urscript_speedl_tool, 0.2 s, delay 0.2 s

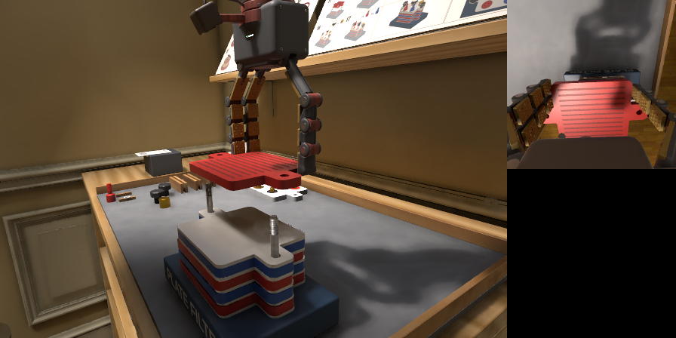R 21 81 393, -1 100 1, 54 1 -84, 119. Camera 252, -1 23 97, 100 4 0

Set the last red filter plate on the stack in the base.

speedl(in_tool([0.000, 0.004, 0.007, 0.00, 0.00, 0.00]), a=5)
rq_move(43)
